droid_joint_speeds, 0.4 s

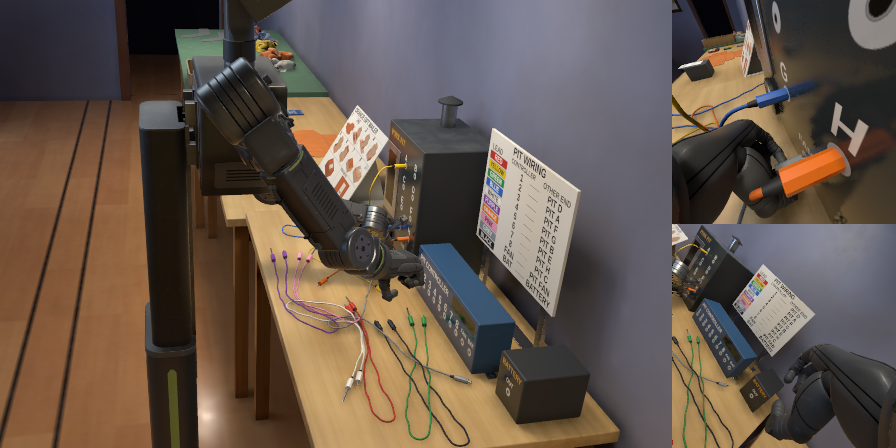R joints 29 127 -82 132 -126 -24 -158, 297 -401 346, 31 14 -94, 85 40 34, 13, tips 14 22 91, 14 58 91, 6 37 62, -9 34 56, -18 33 50. L joints 13 16 -22 67 -23 -64 132, 528 314 30, 50 -8 -86, 2 -100 10, 1, tips 13 -29 90, 15 -47 92, 5 -38 53, -9 -36 47, -18 -35 43. Torso joints 934. Base. Camera -109 -1468 994, 23 88 -42, 97 -22 5

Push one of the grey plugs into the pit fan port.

[0.00, 0.00, 0.00, 0.00, 0.00, 0.00, 0.00, 0.84, 0.000, 0.000, 0.000, 0.000, 0.000, 0.000, 0.000, 0.000, 0.000, 0.000, 0.000, 0.000, 0.000, 0.000, 0.000, 0.03, -0.05, -0.03, -0.09, -0.20, -0.01, 0.07, 0.99, 0.000, 0.000, 0.000, 0.000, 0.000, 0.000, 0.000, 0.000, 0.000, 0.000, 0.000, 0.000, 0.000, 0.000, 0.000, 0.000, 0.000, 0.000, 0.000]
